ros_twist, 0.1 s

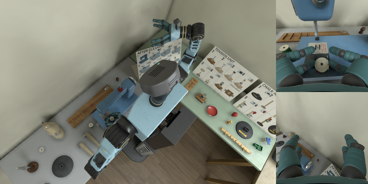R 303 -266 619, 78 56 -28, 61 -79 10, 112, tips 19 -66 131, 19 66 131, -19 66 131, -19 -66 131. L 258 136 74, 94 -5 -35, -6 -100 -1, 29, tips 19 23 109, 19 -22 109, -19 -23 109, -19 23 109. Base. Camera -2 308 1290, 18 -35 -92, -73 -68 12

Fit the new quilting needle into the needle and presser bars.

right_twist: {linear: {x: 0.000, y: 0.000, z: 0.000}, angular: {x: 0.00, y: 0.00, z: 0.00}}
right_gripper: {position: 0.112}
right_thumb: {thumb_x: 0.000, thumb_y: 0.000, thumb_z: 0.000}
right_index: {index_x: 0.000, index_y: 0.000, index_z: 0.000}
right_middle: {middle_x: 0.000, middle_y: 0.000, middle_z: 0.000}
right_ring: {ring_x: 0.000, ring_y: 0.000, ring_z: 0.000}
left_twist: {linear: {x: -0.014, y: -0.018, z: 0.000}, angular: {x: -0.04, y: -0.02, z: 0.04}}
left_gripper: {position: 0.029}
left_thumb: {thumb_x: 0.000, thumb_y: 0.000, thumb_z: 0.000}
left_index: {index_x: 0.000, index_y: 0.000, index_z: 0.000}
left_middle: {middle_x: 0.000, middle_y: 0.000, middle_z: 0.000}
left_ring: {ring_x: 0.000, ring_y: 0.000, ring_z: 0.000}
cmd_vel: {linear: {x: 0.000, y: 0.000}, angular: {z: 0.00}}
